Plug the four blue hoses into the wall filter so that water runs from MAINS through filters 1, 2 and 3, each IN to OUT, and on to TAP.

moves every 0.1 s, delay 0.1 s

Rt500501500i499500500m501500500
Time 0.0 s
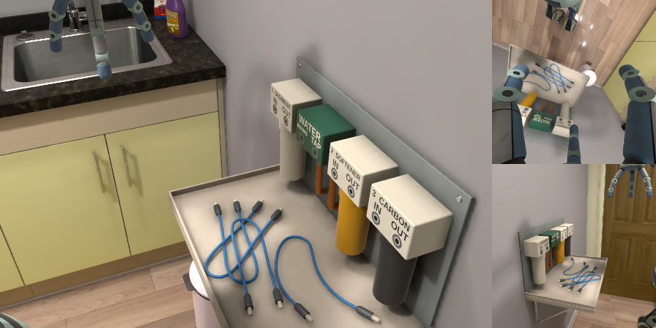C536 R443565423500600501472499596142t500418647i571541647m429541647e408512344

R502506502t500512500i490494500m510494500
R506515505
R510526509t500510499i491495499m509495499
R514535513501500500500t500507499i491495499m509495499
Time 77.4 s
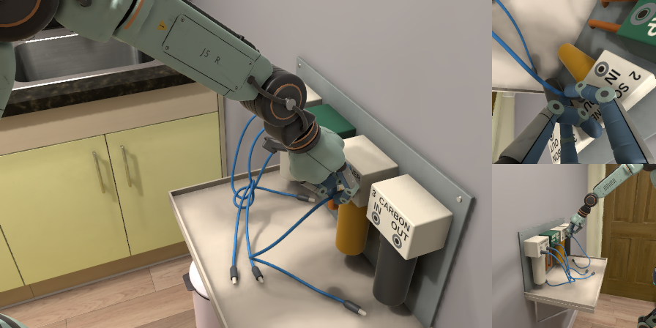C536 R538624409550584521578446532023t500528599i509488637m491488638e442524364

R496503499
R494503498
R494502498
R496502499t500500501i488502495m512501495
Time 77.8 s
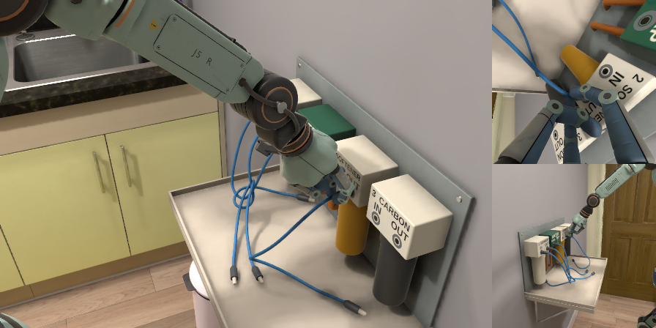C536 R535625408550584521578446532015t500528600i509497641m491498642e440523363

Rt500500499
Ri487498493m513497493
hold
Ri505503501m496503501
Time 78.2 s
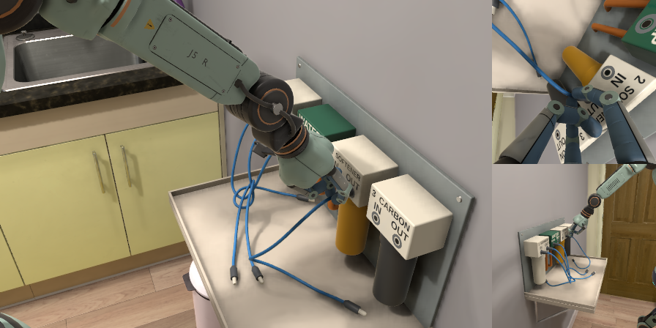C536 R534625407550584521577445532014t500528599i509500642m491501643e439522362

Rt500500501i506504500m494504500
hold
Ri506503499m494503499
Rt500500502i508506502m492506502
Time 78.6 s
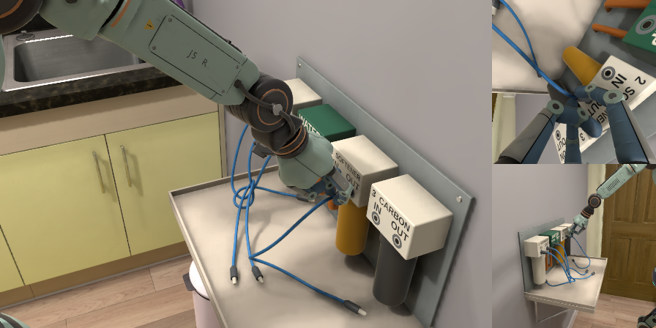C536 R534625407550584521578446532020t500528600i513503642m487503643e439523362

Ri505506503m494506503
Ri502505504m497505504
Rt500500498m500502502
Rm501501501
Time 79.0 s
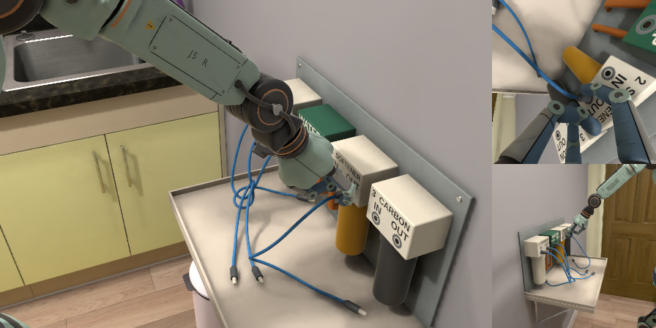C536 R534625408550584521578445532032t500528601i519510646m480510646e439523362

hold
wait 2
Rt500500501
R498497498
R493490494t500500502
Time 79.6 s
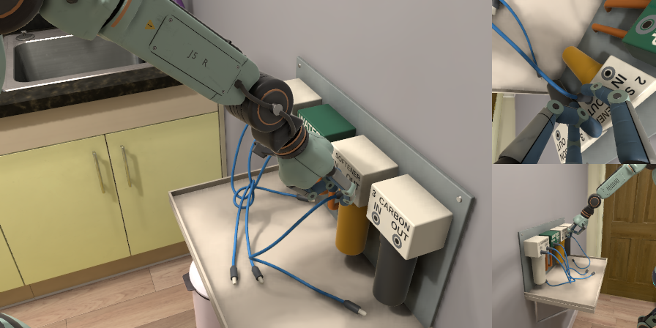C536 R534625407550584521578445532031t500528600i519510646m481510646e439523362

R490484485500502501500t500500502
R490483471500506502500
R494489459500510503500
R501498452500514504500
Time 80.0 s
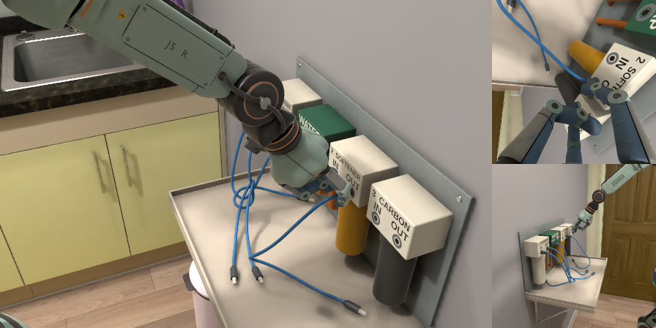C536 R530619398550585518580447527031t500528602i519510646m481510646e433519358

R507508451500517505500
R509519456499518504500
R510529464499519503500
R511539474499519503500
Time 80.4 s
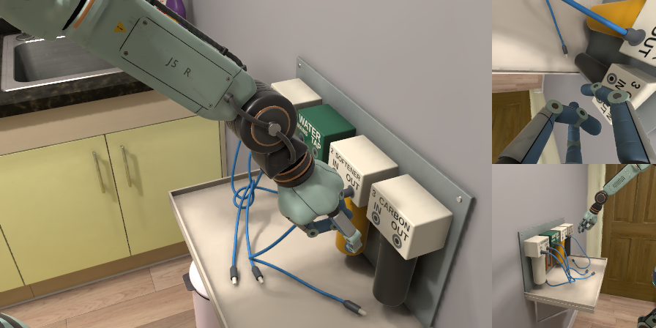C536 R534626376547588504588453502031t500528602i518510646m481510646e436520355

R513545485499518503500
R513550497499518502500
R512548510499517501500
R510544522499514500500
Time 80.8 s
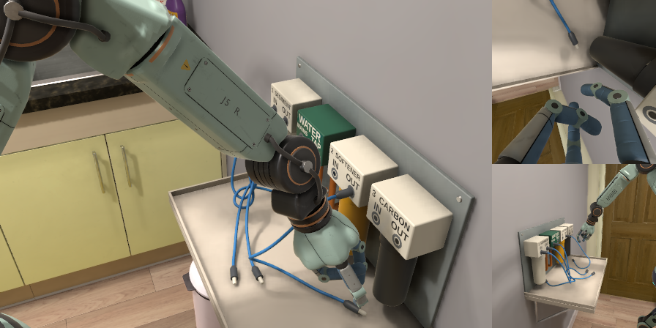C536 R538645372544590492588456482031t500528602i518510646m481510646e448527359

R508537529499510500500
R505528530
R504520527500502499500
R503513521
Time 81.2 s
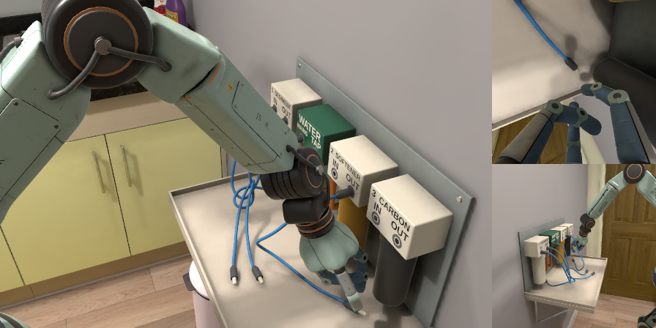C536 R541660384542590486585456472031t500528602i518510646m481510646e460539368

R502508514
R501504507
hold
hold
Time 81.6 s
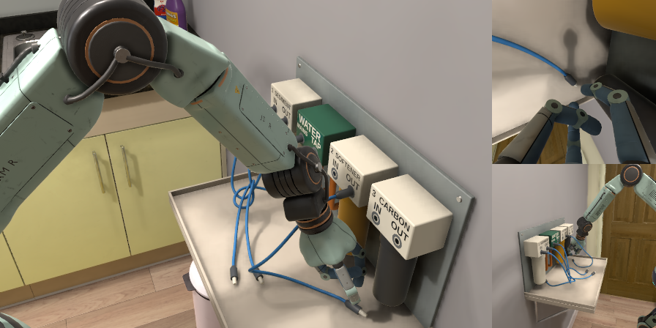C536 R542663390543589486584455471031t500528602i518510646m481510646e463543373

hold
hold
hold
hold
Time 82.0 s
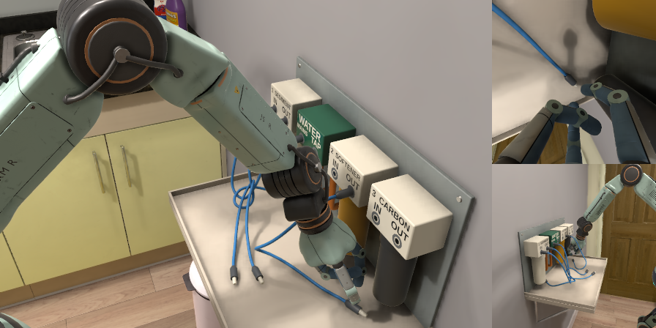C536 R542663390543589486584455471031t500528602i518510646m481510646e463543373

hold
hold
hold
hold
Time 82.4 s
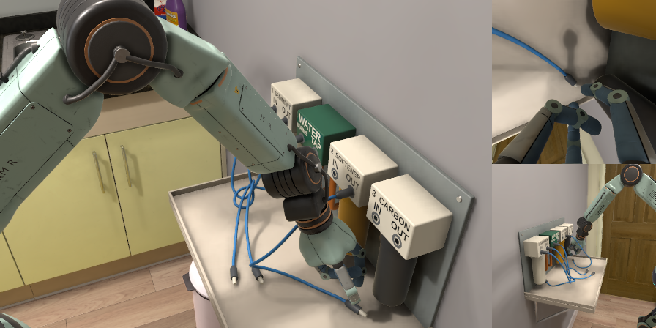C536 R542663389543589486585455471031t500528602i518510646m481510646e462543373

hold
hold
hold
hold
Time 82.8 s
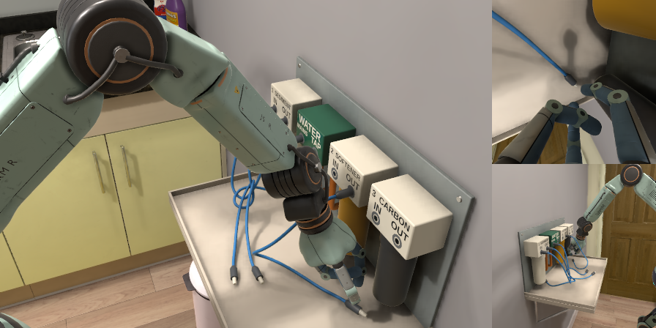C536 R542663389543589486585455471031t500528602i518510646m481510646e462543373

hold
hold
hold
hold
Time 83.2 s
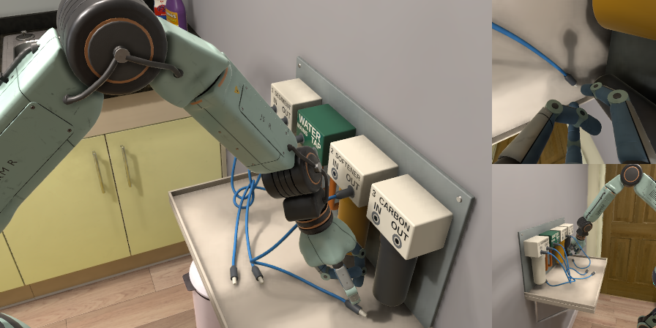C536 R542663389543589486585455471031t500528602i518510646m481510646e462543373

hold
hold
hold
hold
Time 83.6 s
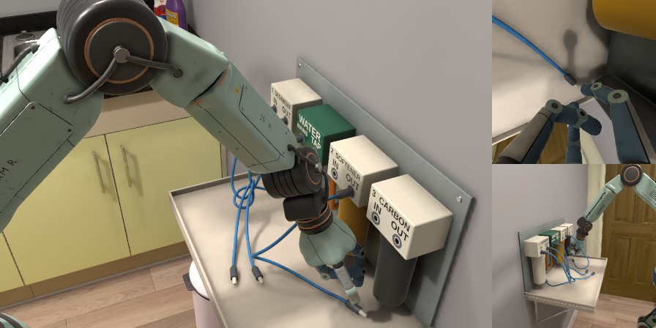C536 R542663389543589486585455471031t500528602i518510646m481510646e462543373

hold
R500507503500503501500
R500515506501505501500
R501519506501508501500
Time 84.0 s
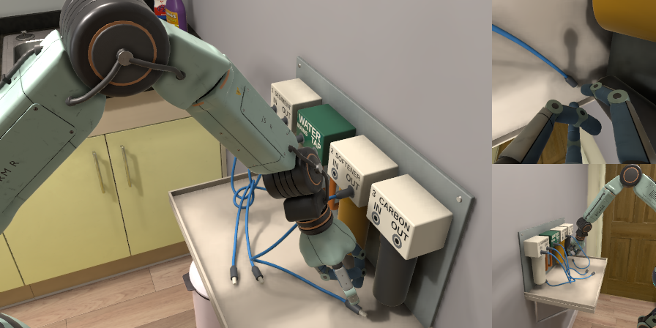C536 R542665390541590485584456469031t500528602i518510646m481510646e463544373

R501518503500509501500
R500516501500506500500
R500511501
R500506500
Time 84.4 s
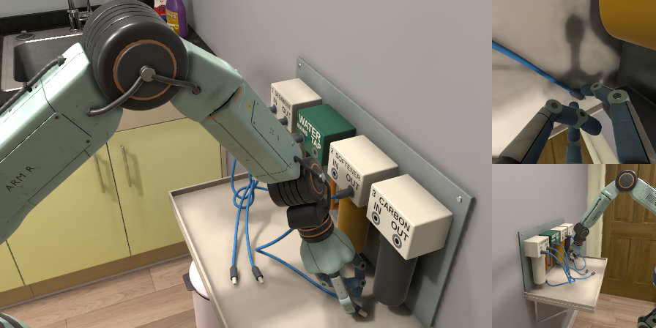C536 R542672392539590481581457460031t500528602i518510646m481510646e467550377

R500503500
R500501500
hold
hold
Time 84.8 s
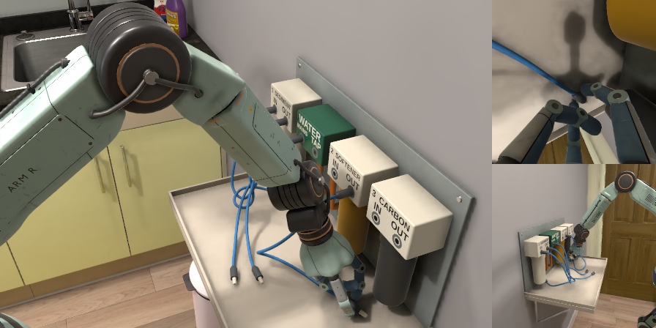C536 R542673392539590481581456460031t500528602i518510646m481510646e468551377

hold
hold
hold
hold
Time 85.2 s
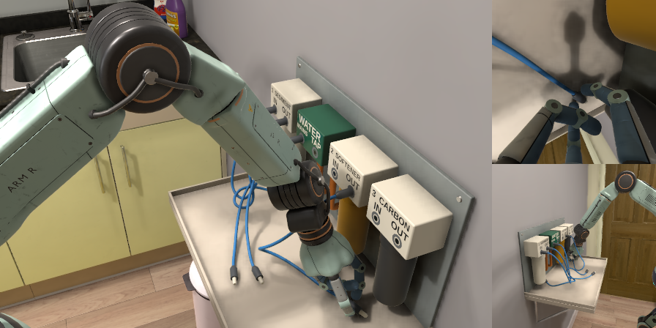C536 R542673392539590481581456460031t500528602i518510646m481510646e468551377

hold
hold
Ri495498501m506497501
Ri494497501
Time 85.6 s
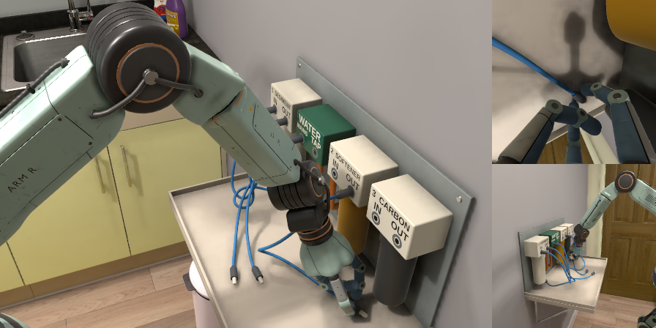C536 R542673392539590481581456460031t500528602i518510646m481510646e468551377

Ri494497501m506497501
Ri493496500m507496500
Ri493496499m508496499
Ri492496499m508496499
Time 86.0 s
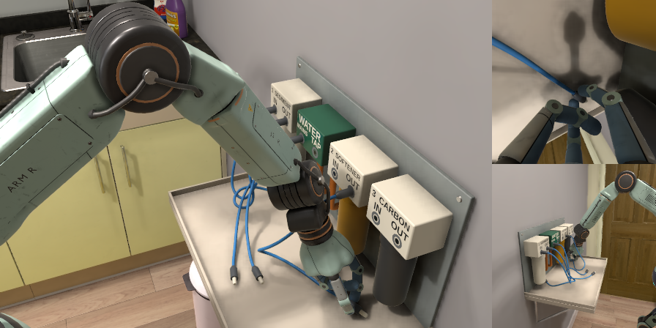C536 R542673392540590481581456460023t500528602i514508648m486507648e468551377

Ri490495497m510496497
Ri487495495m513495495
Ri485494493m515494493
Rm515495493
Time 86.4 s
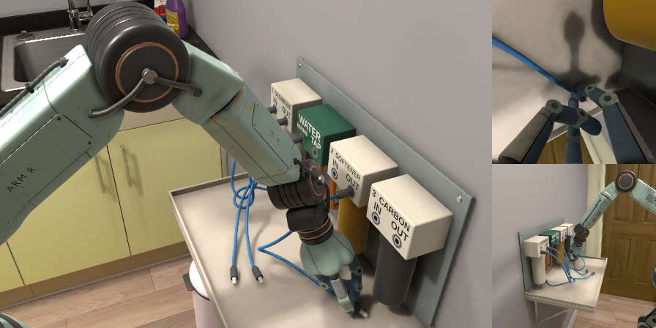C536 R543673392540590481581456460022t500528602i513506649m488506649e467551377

hold
hold
hold
R495495494500499501500
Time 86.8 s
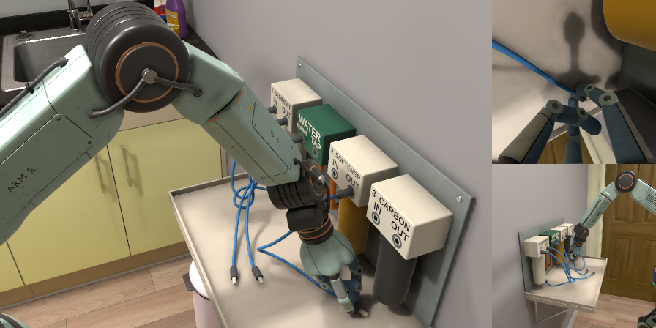C536 R543673392540590481581456460021t500528602i513506649m488506649e467551377

R491487488500496501500
R491481483501490502500
R493481479501485503500
R496483478501482502500
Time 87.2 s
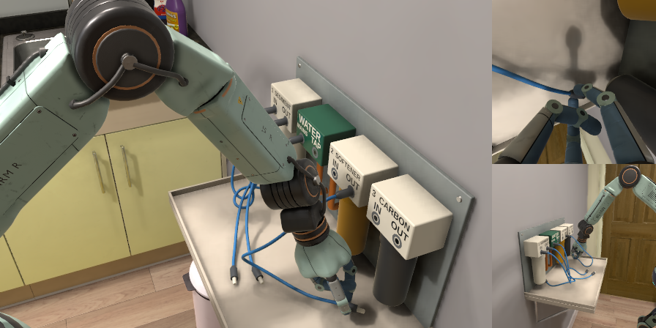C536 R539667386539591486585458469019t500528602i512501648m488506649e464545373

R497485478501481502500
R498486478500482501500
R500486478500482501500
R500486481500483501500
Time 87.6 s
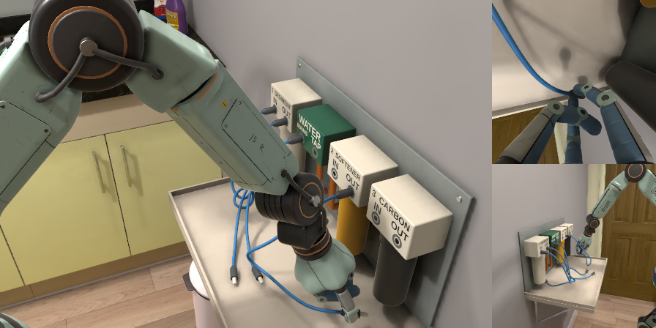C536 R538660377540592498591460493019t500528602i512501648m488506649e460537363

R499486485500485500500
R498484489500485499500
R498482492500485499500
R497478494500484499500
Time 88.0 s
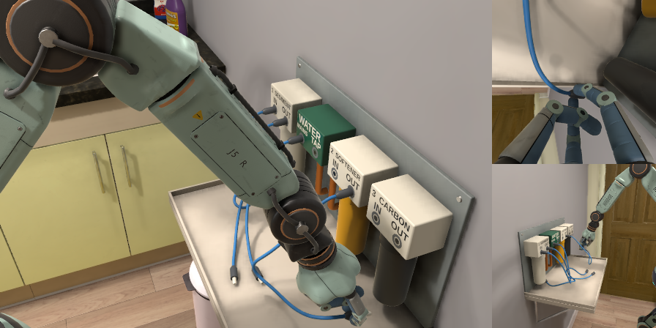C536 R538653371540591507590460514019t500528602i512501648m488506649e456532357

R495474497500482499500
R493468502500481498500
R493463508501481497500
R494461517501486498500
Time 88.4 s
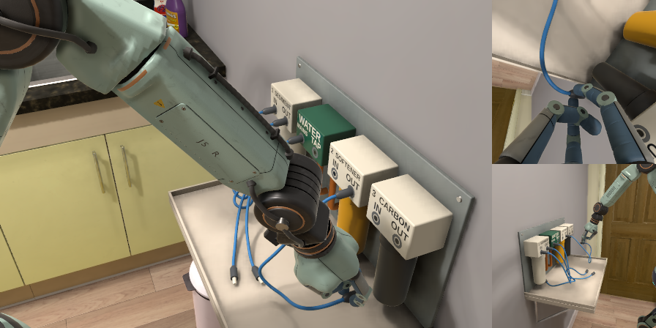C536 R535638371539590520580456540019t500528602i512501648m488506649e446525352

R495463525500492499500
R498470531
R501482531500499500500
R503490525
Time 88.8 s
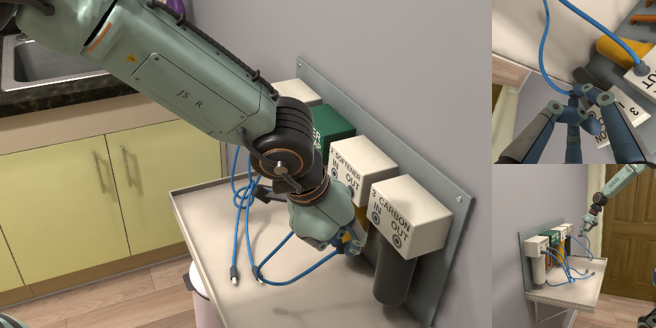C536 R533626382539589522577455546019t500528602i512501648m488506649e439521353

R502495518
R501498510
R501500504
R501500501
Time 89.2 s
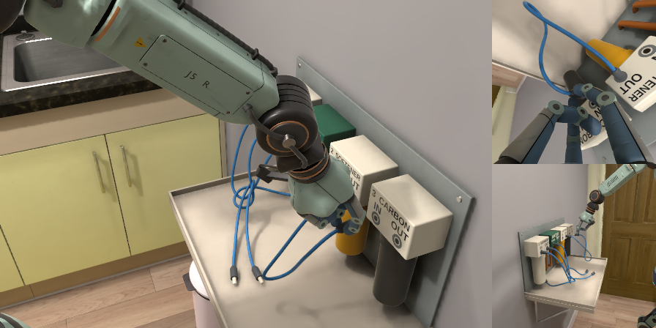C536 R534624389538590523577455546019t500528602i512501648m488506649e439521356

R500500500
hold
hold
hold
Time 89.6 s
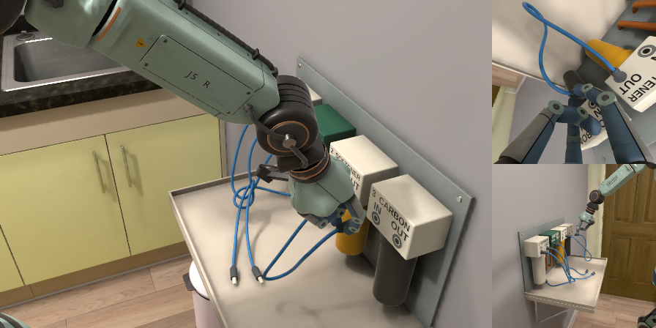C536 R534624389538589523577455546019t500528602i512501648m488506649e439521356

R505498501500506500500
R511496502500513500500
R512497503500513499500
R511498503500509499500
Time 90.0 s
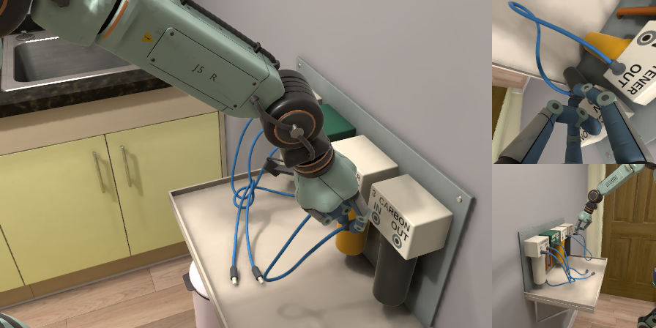C536 R537623389541589518582455536019t500528602i512501648m488506649e440522357

R507499502500505500500
R503500501
R502500501
R503500501
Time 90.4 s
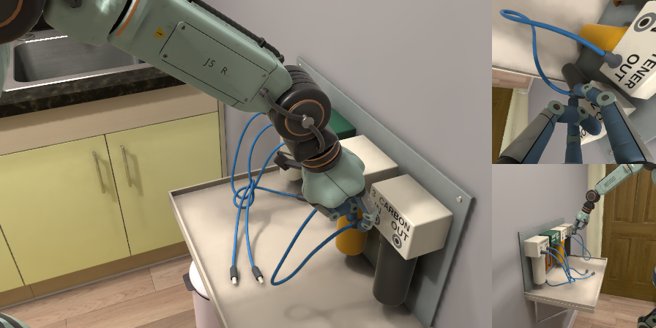C536 R540623390542589515584455531019t500528602i512501648m488506649e442523358

hold
hold
hold
R503500502
R506500503
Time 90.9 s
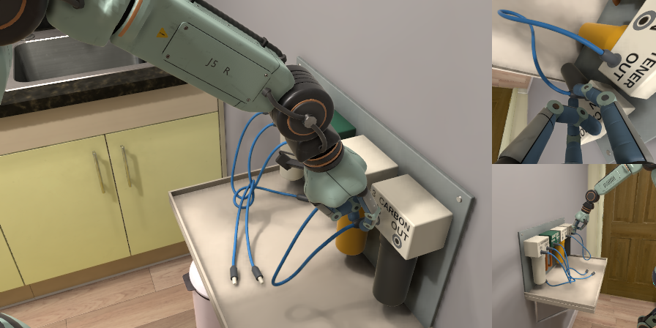C536 R540623390542589515584455531019t500528602i512500648m488506649e442523358

R508500503
R508500503
R506501503
R504501502
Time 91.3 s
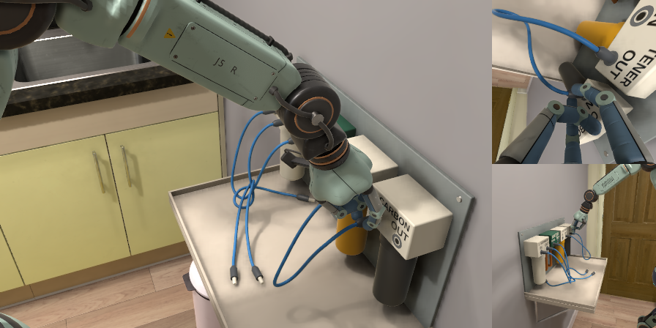C536 R543623391542590515584456531019t500528602i511497647m488502648e444525359

hold
hold
hold
hold
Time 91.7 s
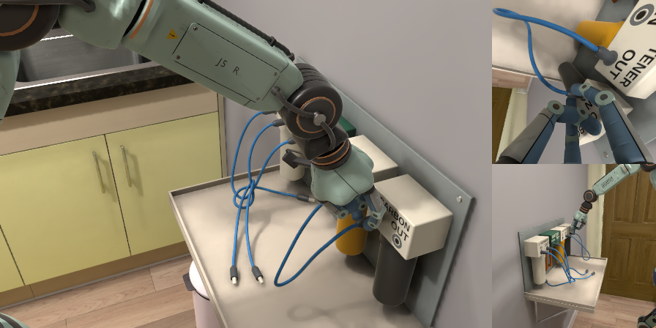C536 R543623391542590515584456531019t500528602i511496646m488502648e445525359

hold
Ri506504500m494504500
hold
Ri506504500m494504500
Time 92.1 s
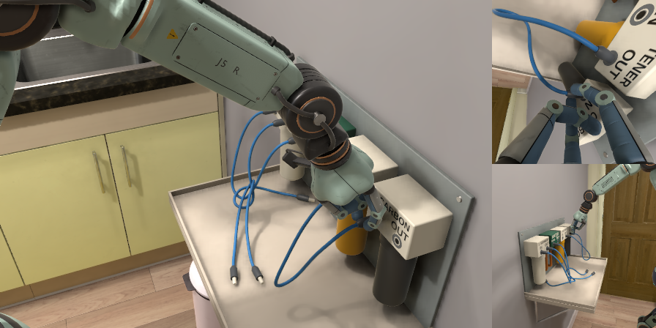C536 R543623391542590515584455531019t500528602i512497646m487502648e445525359

Rt500500498i506504500m493505500
Rt500500497i505508500m498504499
Ri502508500m500504499
Ri500507501
